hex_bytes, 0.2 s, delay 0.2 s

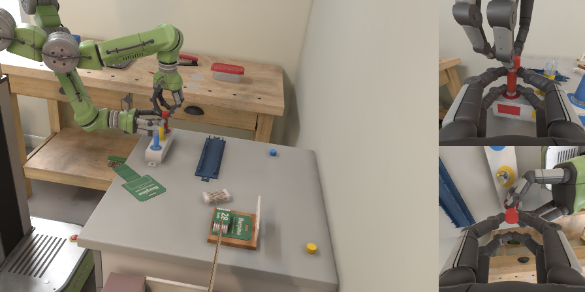R -113 566 1197, 3 99 10, -96 0 29, 17, tips 18 -17 146, 18 17 146, -18 6 142, -18 -5 142. L -122 610 1181, 100 -1 3, 3 0 -100, 11, tips 18 14 145, 18 -13 146, -18 -13 146, -18 13 146. Base. Camera 679, 6 50 87, 99 -11 0

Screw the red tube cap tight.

80E7AB8008857FCCE5FB8800800800800800800800800800800800800800800800800800800FFF800800800800800800800800800800800800800800800
